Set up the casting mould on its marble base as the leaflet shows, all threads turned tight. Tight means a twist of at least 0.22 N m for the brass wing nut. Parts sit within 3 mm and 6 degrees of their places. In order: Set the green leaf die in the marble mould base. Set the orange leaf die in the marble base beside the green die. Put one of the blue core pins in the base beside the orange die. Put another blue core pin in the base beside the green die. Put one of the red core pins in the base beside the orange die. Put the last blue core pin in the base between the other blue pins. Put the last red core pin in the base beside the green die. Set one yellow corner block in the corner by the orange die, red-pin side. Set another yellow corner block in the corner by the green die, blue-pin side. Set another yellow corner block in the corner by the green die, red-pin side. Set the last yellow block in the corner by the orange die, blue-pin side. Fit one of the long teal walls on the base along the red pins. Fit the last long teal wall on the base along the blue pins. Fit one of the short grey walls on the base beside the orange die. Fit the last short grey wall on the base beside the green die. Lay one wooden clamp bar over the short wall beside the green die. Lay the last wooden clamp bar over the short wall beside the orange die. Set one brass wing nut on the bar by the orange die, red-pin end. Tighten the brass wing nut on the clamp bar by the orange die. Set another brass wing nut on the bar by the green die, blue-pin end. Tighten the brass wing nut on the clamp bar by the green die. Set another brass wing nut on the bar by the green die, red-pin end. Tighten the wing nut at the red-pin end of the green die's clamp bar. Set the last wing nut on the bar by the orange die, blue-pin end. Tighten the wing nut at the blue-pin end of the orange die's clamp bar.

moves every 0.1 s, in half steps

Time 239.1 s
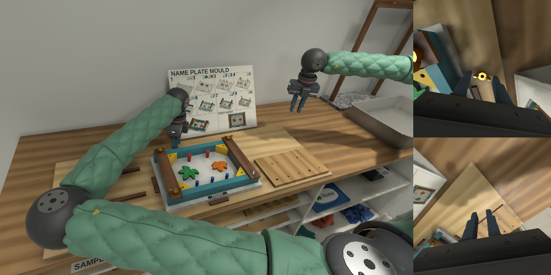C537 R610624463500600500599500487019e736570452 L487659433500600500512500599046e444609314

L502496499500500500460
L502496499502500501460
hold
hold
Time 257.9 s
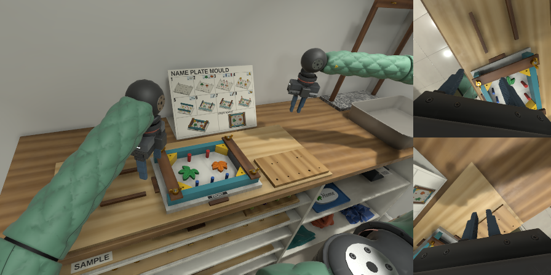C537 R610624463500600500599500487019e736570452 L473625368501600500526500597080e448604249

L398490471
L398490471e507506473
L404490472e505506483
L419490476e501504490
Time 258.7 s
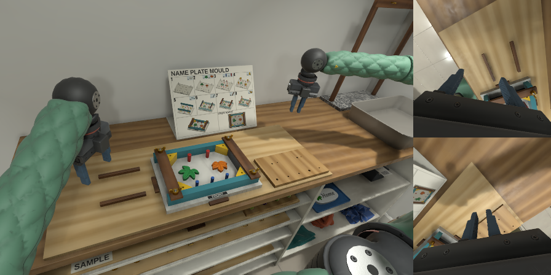C537 R610624463500600500599500487019e736570452 L442623359500600500526500597080e451605239

hold
hold
R502498499500500500540
R502498499500500500540
R502498499500500500540
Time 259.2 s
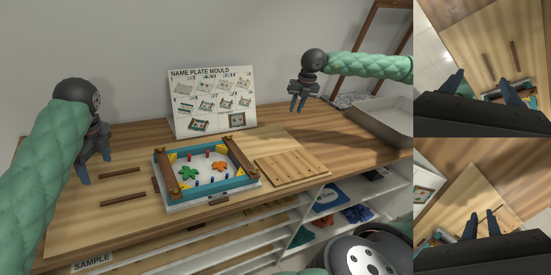C537 R610624463500600500599500487031e736570452 L442623359500600500526500597080e451605239

R502498499500500500540
R502496499500500500527
hold
hold
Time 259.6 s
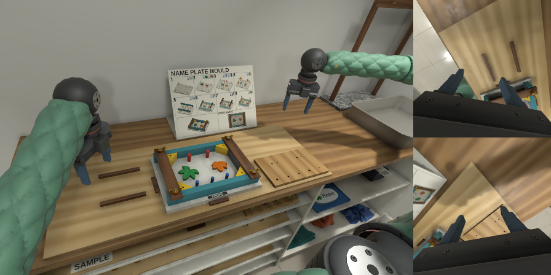C537 R610624463500600500599500487080e736570452 L442623359500600500526500597080e451605239

hold
hold
hold
hold
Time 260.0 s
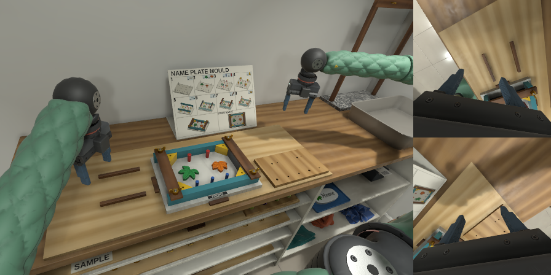C537 R610624463500600500599500487080e736570452 L442623359500600500526500597080e451605239

hold
hold
hold
hold
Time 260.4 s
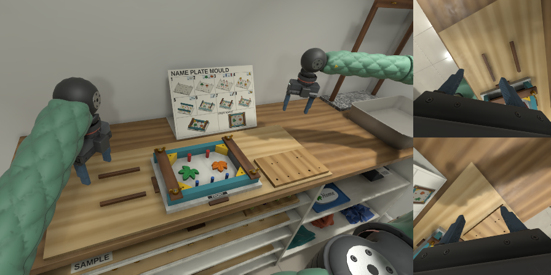C537 R610624463500600500599500487080e736570452 L442623359500600500526500597080e451605239

done
